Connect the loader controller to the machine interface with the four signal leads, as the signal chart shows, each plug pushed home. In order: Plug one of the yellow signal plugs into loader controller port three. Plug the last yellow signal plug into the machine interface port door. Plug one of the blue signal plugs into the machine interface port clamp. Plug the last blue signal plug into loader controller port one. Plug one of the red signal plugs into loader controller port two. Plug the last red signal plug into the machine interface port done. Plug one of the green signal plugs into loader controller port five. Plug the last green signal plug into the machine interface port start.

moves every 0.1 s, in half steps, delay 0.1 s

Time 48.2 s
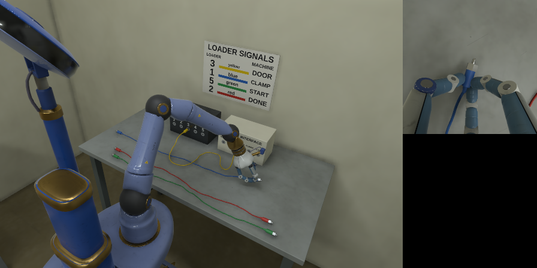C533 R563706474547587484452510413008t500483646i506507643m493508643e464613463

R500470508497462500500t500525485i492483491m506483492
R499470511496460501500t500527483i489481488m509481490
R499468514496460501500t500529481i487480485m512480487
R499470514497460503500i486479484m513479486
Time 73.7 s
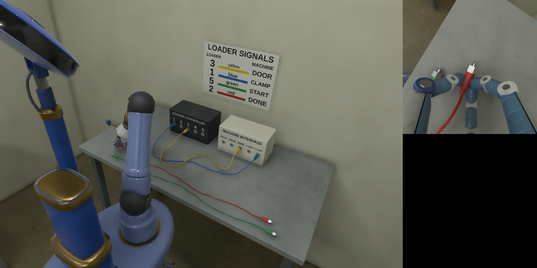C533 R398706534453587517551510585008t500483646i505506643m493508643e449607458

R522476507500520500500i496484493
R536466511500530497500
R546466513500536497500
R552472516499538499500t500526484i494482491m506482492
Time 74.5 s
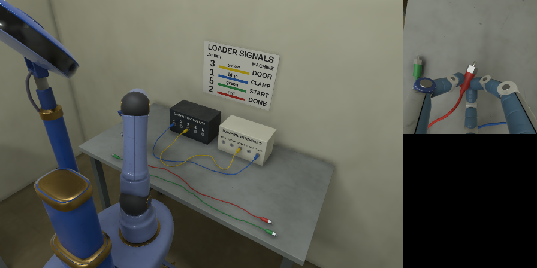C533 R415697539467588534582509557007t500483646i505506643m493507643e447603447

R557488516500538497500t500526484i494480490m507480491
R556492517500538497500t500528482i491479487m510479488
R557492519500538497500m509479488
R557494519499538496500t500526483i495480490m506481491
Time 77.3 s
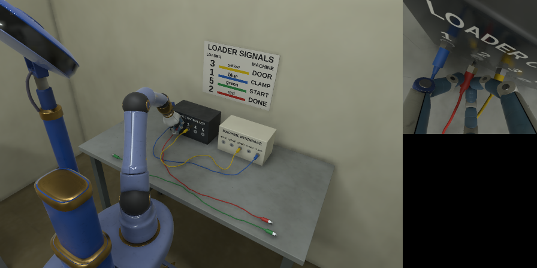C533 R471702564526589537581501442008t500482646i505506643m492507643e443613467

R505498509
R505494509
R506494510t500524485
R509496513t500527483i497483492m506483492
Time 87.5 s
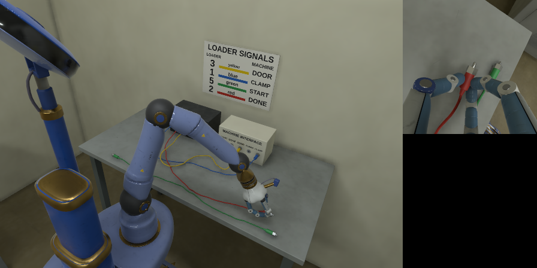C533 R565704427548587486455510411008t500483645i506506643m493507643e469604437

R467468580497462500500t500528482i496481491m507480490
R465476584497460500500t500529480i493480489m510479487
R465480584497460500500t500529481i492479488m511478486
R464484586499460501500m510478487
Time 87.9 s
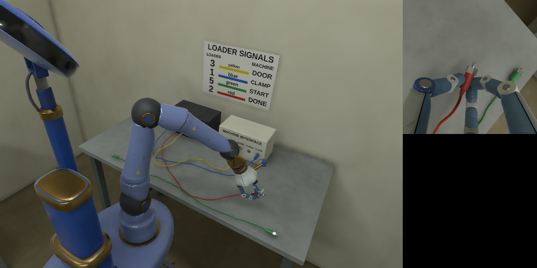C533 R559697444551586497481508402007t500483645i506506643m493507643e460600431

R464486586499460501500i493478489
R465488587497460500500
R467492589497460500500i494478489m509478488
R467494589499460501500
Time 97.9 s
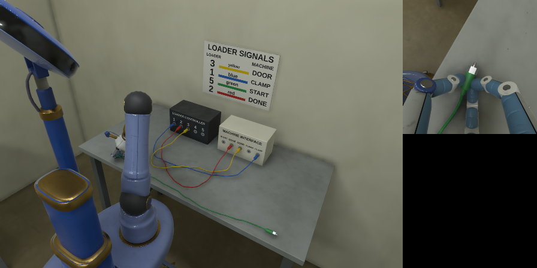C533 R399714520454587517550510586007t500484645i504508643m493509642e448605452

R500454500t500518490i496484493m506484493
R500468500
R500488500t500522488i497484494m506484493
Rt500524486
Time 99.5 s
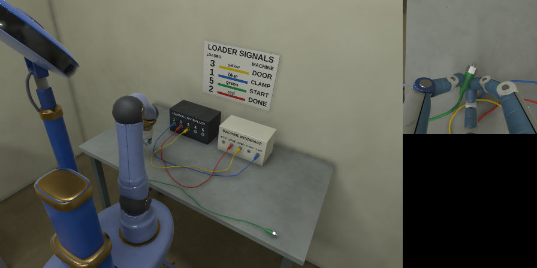C533 R431696525471588538587508548007t500483645i505506643m492507643e446599431

R586494515500540497500i495478489m510478487
R587494513500540497500
R587496516502540496500
R585498518500542494500
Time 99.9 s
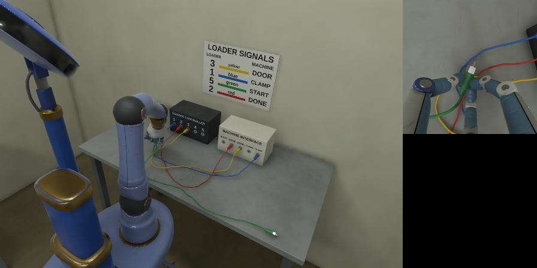C533 R449694528484589544598507521007t500483645i505506643m492507643e447599430

R585500518499540496500
R585502518500540497500
R585506520502542496500t499529481i496478490
R584506522502542496500
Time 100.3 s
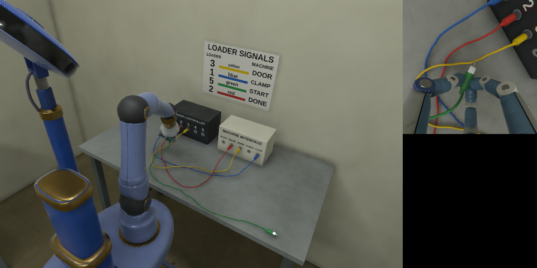C533 R468695532499589546600505492007t500483645i505506643m492507643e449599433

R582508523500540497500
R584512525500540497500
R580518530500540494500
R573522534500538494500
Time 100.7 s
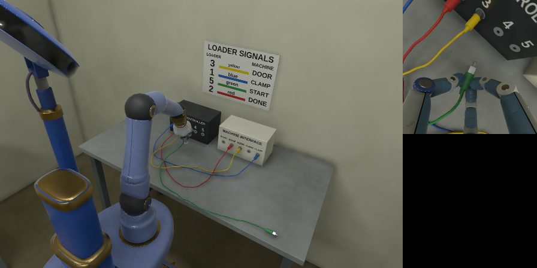C533 R486697536514589543593503463007t500483645i505506643m492507643e453601441

R560524535502530496500
R545524532500520497500
R524516521500510497500
R508508509
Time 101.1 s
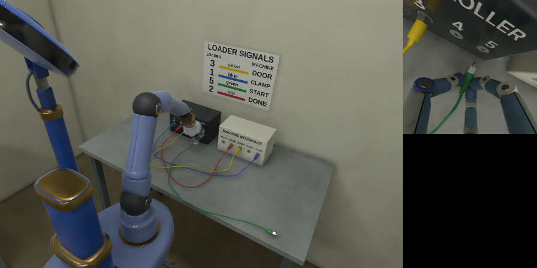C533 R500702543525589539583501444007t500483645i505506643m492507643e456606452

Rt499524485i501482494m506482491
Rt499522488i502484496m504484494
Rt499522488
Rt499523487m504484493
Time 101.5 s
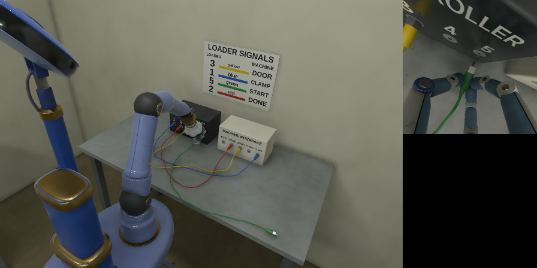C533 R501703544527588538582500442008t500482645i505506643m492507643e456606454

Rt499525485
hold
hold
R504496507t499524486
R509494516499502501500
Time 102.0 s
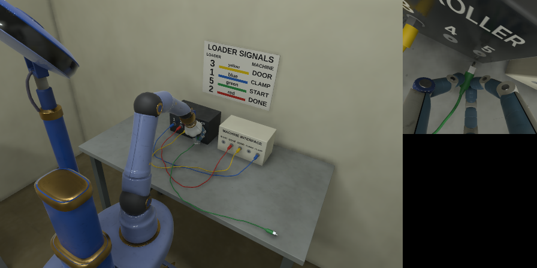C533 R501703544527588538582500442008t500483645i505506644m492507644e456606454

R509494516
R508496512
R507496507
R506496510
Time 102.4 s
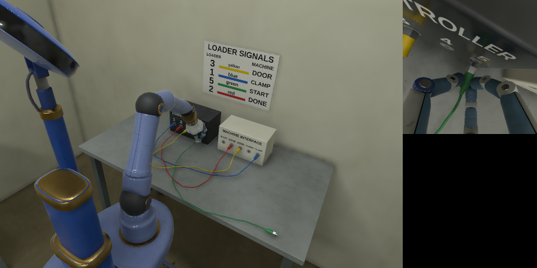C533 R502702547526589537581500442008t500483645i505506644m492507644e457608456

R508496512
R509496513t499527483i498482493m508482490
R509498513t499529481i495481491m511480488
R509498513t499529481i493479488m514479485
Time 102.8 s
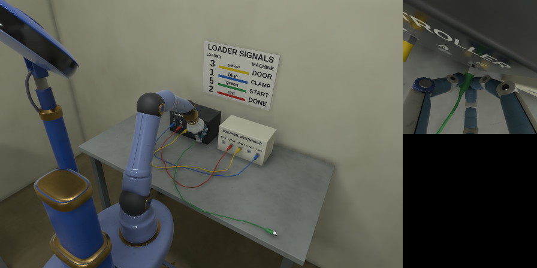C533 R503701548526589537581500442008t500483645i505506644m491507644e458608457

Rt499528481
Rt499528481i494478489m513478485
R503500500t499528481i495478489m512478486
R499500496
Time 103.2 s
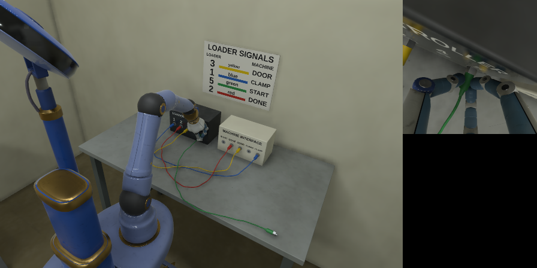C533 R504701549526589537581500442008t500483645i505506644m492507643e458609458

R497500494t499529481i496478489
Rt499527483i497480492m509480489
Rt499528482i496480490m510479488
Rt499529481i494479489m511478487
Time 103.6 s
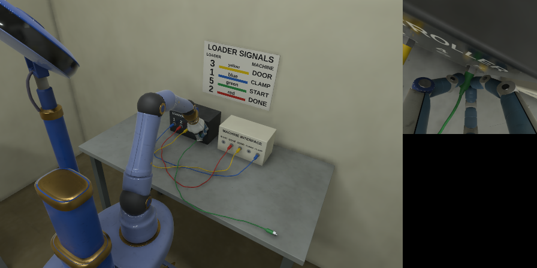C533 R504701549527589538581500442008t500483645i506506644m492507643e458608458

Rt499523487i493486492m511486490
Rt500508496i498495498m503495497
R499498496t500499500i501500500m499500500
R495496491t500498500i501500500m498500500
R491490484t500499500i502501500m498500500
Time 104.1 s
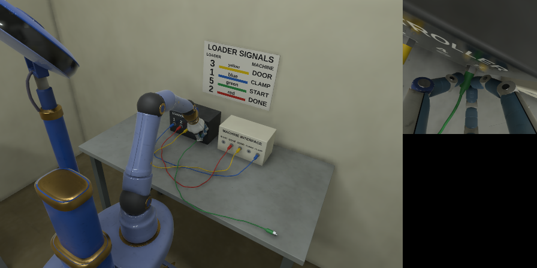C533 R504701548527589538581500442010t500481645i507506644m492508644e458608457

R487480477t500499500i502502500m497500500
R487472471500502500500t500498500i503502500m497501500
R497464452499510501500t500493501i512506502m491504502
R511458428499520501500t500494501i512505502m490504502
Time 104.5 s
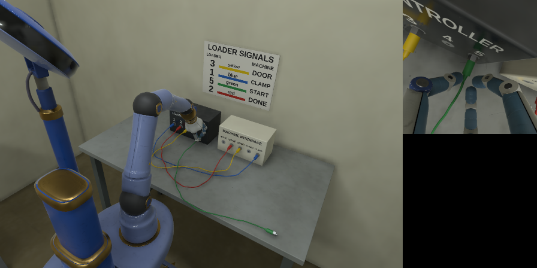C533 R501697543527589538581500441015t500479645i509508644m489509643e456606452

R528464408497528500500t500497501i511504502m491504502
R538476399497534500500m494502502
R546486395497536500500
R550488394496536501500
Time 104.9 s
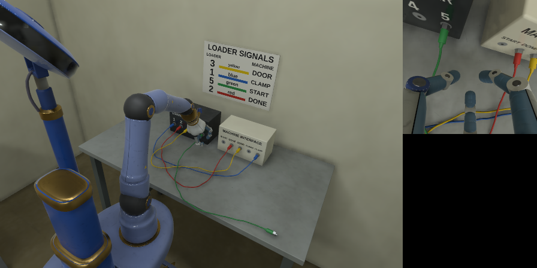C533 R507690524534589531567500426033t500475646i521512646m479513646e452601440

R554492395494534500500t500499500
R555496397494536500500m499500500
R555500397496536498500
R555500397496536498500
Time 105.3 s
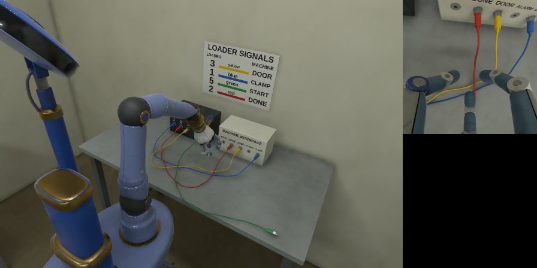C533 R518689502540589520547498412035t500474646i522513647m478513647e450599429

R558502397496536498500
R558504397497536500500
R558504397497536500500
R557506398496536498500
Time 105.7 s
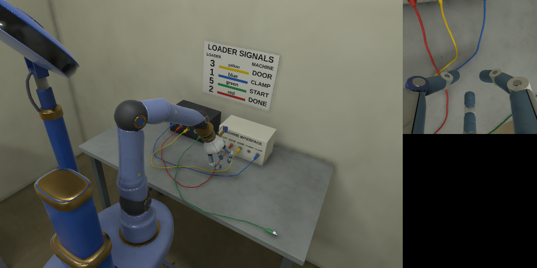C533 R529689480544590508523497403035t500474646i522513647m478513647e450598423

R558508400496534498500
R561510400496534498500
R561512400496536498500
R561512400496536498500
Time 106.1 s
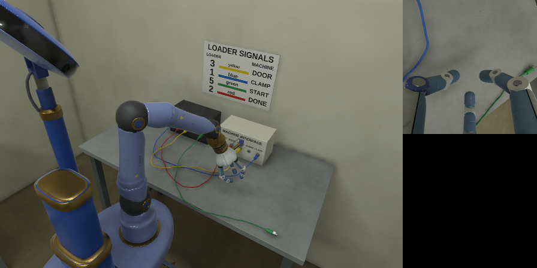C533 R541691459545589495499495400035t500474646i522513647m478513647e451598422

R561514400496536498500
R561516403496534498500
R562520404496534498500
R561524403496534498500
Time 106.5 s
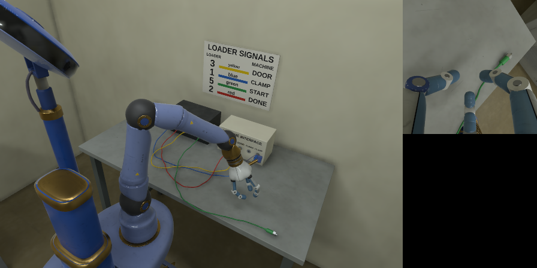C533 R553694438542589482474493404035t500474646i522513647m478513647e457599427

R562528404496536498500
R562534410497534497500
R554542425497528497500
R543546443497522497500
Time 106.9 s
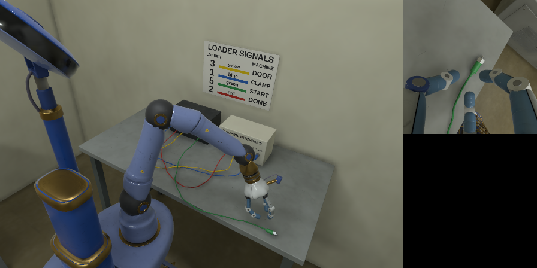C533 R565701418536589471451492413035t500474646i522513647m478513647e469603435

R524530470499514499500
R509512489
hold
hold
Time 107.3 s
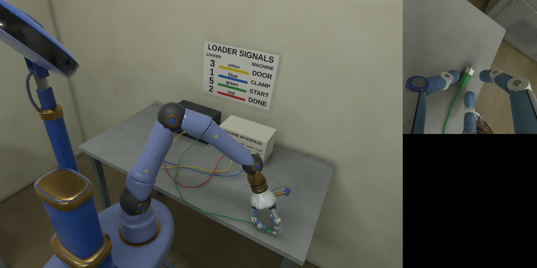C533 R569706412534588468444491418035t500474646i522513647m478513647e478608439

hold
hold
R501500501
hold
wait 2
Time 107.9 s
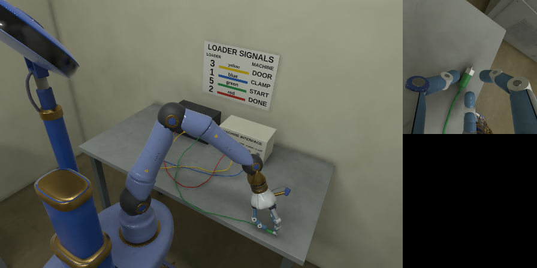C533 R569706413534588468444491417035t500474646i522513647m478513647e478608439

R496510496491498505500
R495520491483498508500
R496526493480498510500
R496524496481498509500
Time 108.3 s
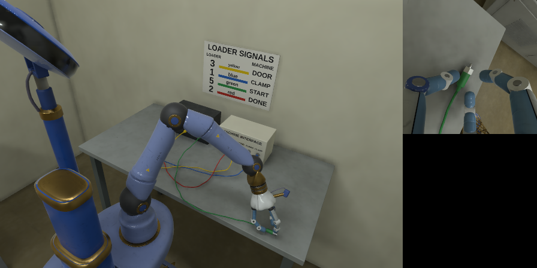C533 R569709411531587461446483418035t500474646i522513647m478513647e480609442

R497520497485498508500
R500514500490498504500t500502500i498499500m503499500
R500510500t500504500i496498500m505498500
R500508500
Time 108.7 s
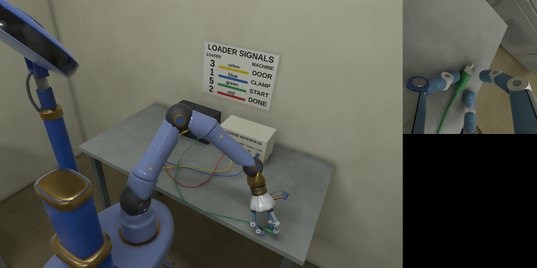C533 R568712411528584454448473419033t500475646i521512647m479513647e483613447

R500508500t500503501i496497500m504497500
R500508500504500499500t500503501i496497500m504497500
R497508497515500492500i496497500m503497500
R496510493523500487500t500502501i495498500m503497500
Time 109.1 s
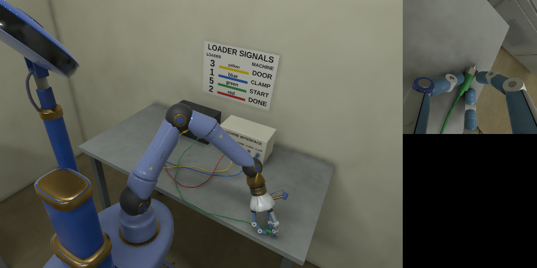C533 R568713411530585456448476418020t500482645i516509647m485510646e483613447

R495510491526500485500t500497501i495498500m498499501
R496512493528500483500t500503499i494497497m502496499
R497512494529500482500t500513494i483490489m514489491
R499512496528500483500t500523487i474484478m522484482
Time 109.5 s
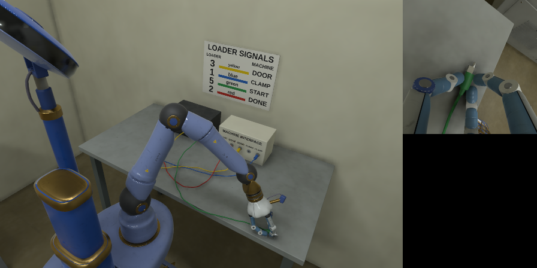C533 R568714410540587472446498416012t500482646i511507646m492509644e480608439

R499508496518500490500t500526485i475483478m523482480
R500506497t500526485i478483480
Rm520483483
R501502499i478482481
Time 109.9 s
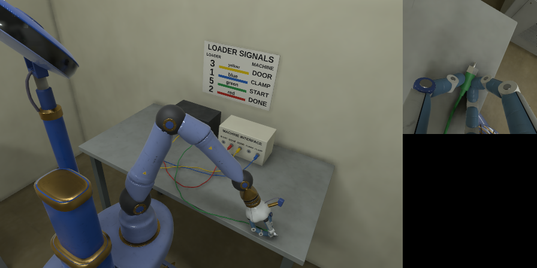C533 R568715410546587481446510416007t500483645i506507643m496508642e478606432

R501492499
R500478500
R499462499t500523487i481483483m517483485
R499454499t500518491i488486489m511486490
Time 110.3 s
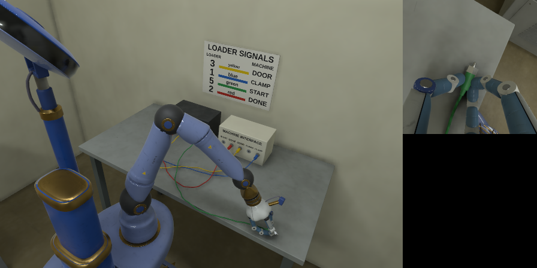C533 R568712410546587481446510416007t500483645i506507644m495508642e477605432

R500468500
Ri488485489
Rt500519490
hold
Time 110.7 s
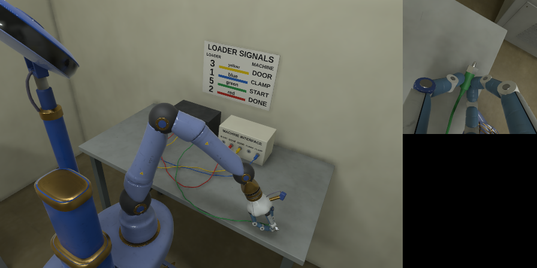C533 R568706410546587481446510416007t500482646i506506644m495507643e473604430

R498496504500498500500
R488482529500486500500
R475468560499474501500i489485489m511486490
R464462580497466500500
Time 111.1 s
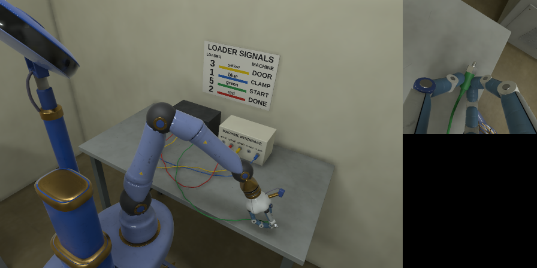C533 R566704414547587484452510413007t500482646i506506644m495507643e471603429

R461468588497464500500t500522487i486483486m514484487
R458474591497464500500t500525485i483482484m516483485
R458480594499464501500t500527483i481480481m519481482
R456484595497462503500t500527483
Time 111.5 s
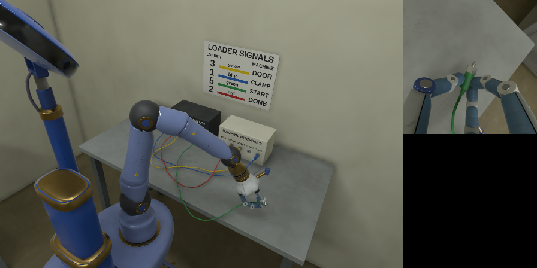C533 R559698433550586494475508403007t500483646i506506644m495507642e460600426

R455486597497462503500t500526484
R458488597499462501500m518481483
R458492597499462501500
R458494597499462501500
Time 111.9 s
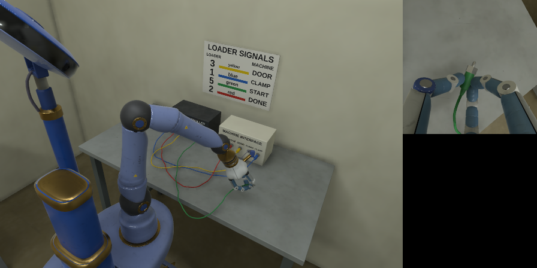C533 R550695453549587506502505400007t500483645i506506644m496507642e454599423

R458494597499462501500
R460496597499462501500
R459500598499462501500i482479482m517481483
R460500600499462501500
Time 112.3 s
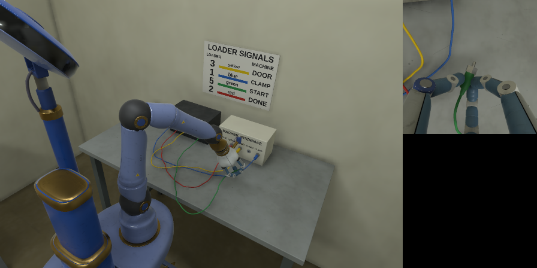C533 R541694474546587517529503404007t500483645i506506644m496507642e453599424

R462500598499462501500
R463504597499462501500
R465506599499462501500
R467508599497462500500
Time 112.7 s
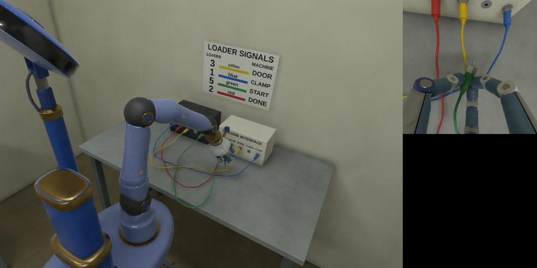C533 R533695495539588527554502416007t500483645i506506644m496507642e455599430

R470512599497462500500
R476518599499462501500e537516545
R482522597499464501500t500527483i483479482m516481483e544520546
R494524580500474500500
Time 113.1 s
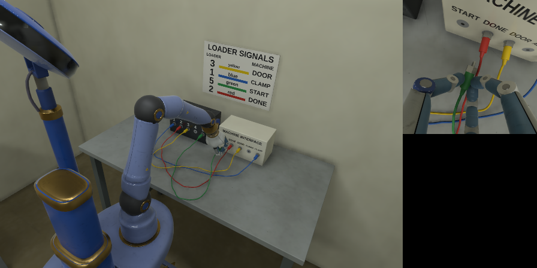C533 R528698516530589534574500433007t500483645i506506644m496507642e460602439

R502524560501484501500
R505516533503492500500
hold
R500500500t500522487i490481489m510484490
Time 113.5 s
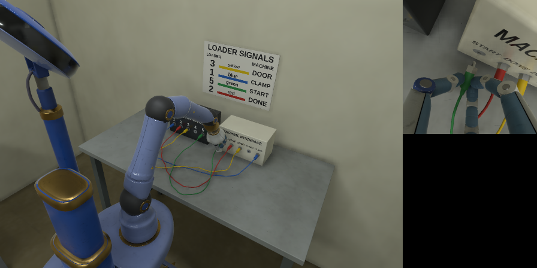C533 R528702527526589537581500441007t500483645i507506644m496507642e467606447

Rt500520489i494483491m507486492
hold
Rt500524486
hold
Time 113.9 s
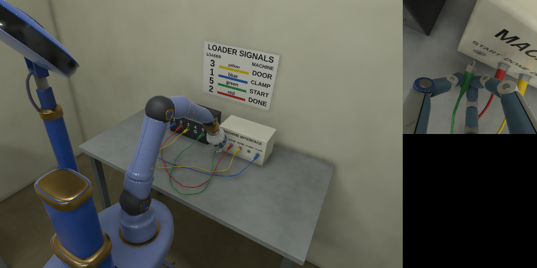C533 R528702527526589537581501441007t500482646i507505644m496507643e467606447

R500500497m506485492
hold
hold
hold
R506496510497504503500
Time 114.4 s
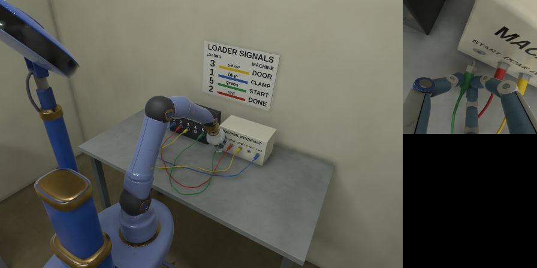C533 R528702526526589537581501441007t500482646i507506644m495507643e467606446

R512494519496508504500
R512498519
R506498513
R505498509500502500500
